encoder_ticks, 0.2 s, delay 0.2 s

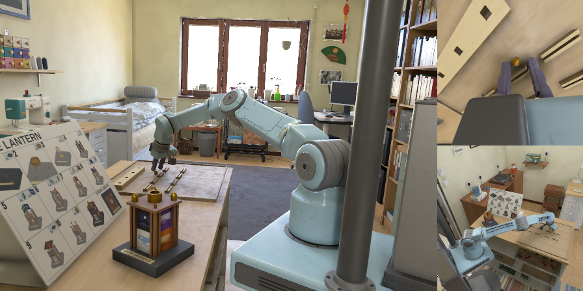R joints 31 72 42 51 -60 57 -9, 792 -190 38, 34 -1 -94, -4 -100 0, 28. Torso joints 564. Base. Camera -179 821 413, 54 -82 -19, -83 -56 4
2397,2872,2521,2631,1364,2692,1950,28,564,0,0,2048

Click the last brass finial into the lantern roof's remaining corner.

2396,2887,2517,2624,1366,2680,1949,28,565,0,0,2048
